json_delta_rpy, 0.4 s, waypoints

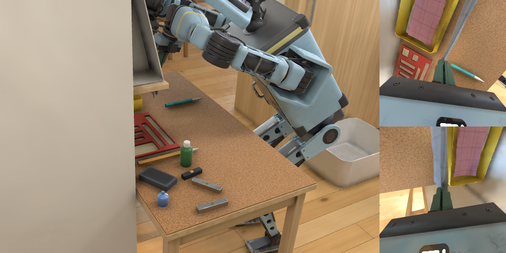R 578 -226 168, 33 0 -94, 85 43 30, 3. L 530 -21 169, 34 -6 -94, -86 -42 -28, 2. Base. Camera 845 1503 796, -25 -83 -50, -96 26 4

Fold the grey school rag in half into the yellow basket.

{"right": {"position": {"x": 27.4, "y": -5.6, "z": -3.9}, "rotation": {"roll": -2.7, "pitch": -4.5, "yaw": -1.3}, "grip": 0.00}, "left": {"position": {"x": 27.5, "y": -6.8, "z": -3.5}, "rotation": {"roll": 0.7, "pitch": -3.7, "yaw": 0.0}, "grip": 0.00}, "base": {"forward": 0.0, "left": 0.2, "turn_left": 0.0}}
